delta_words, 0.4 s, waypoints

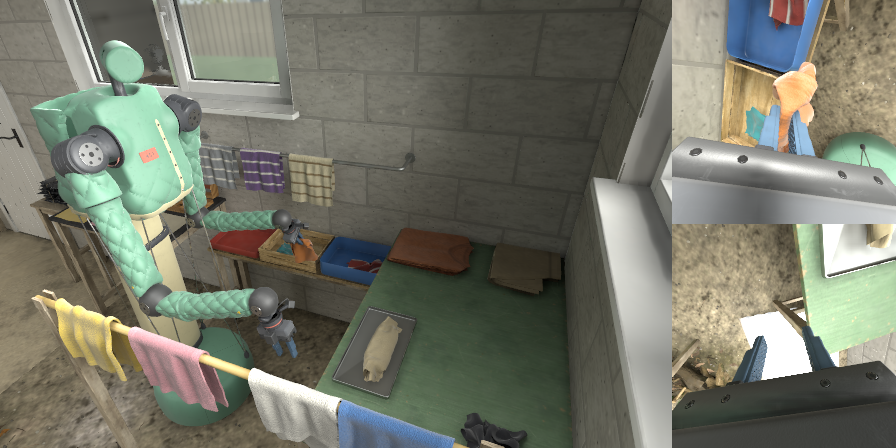R -217 1036 898, 23 97 -9, 89 -24 -38, 47. L -233 1111 1641, 29 86 42, -32 50 -80, 12. Base. Camera 1974, -3 53 85, 100 6 0

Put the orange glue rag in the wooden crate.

R right 0 L left 62 down 2 away 89 tipaway 7 close 6 B500500500
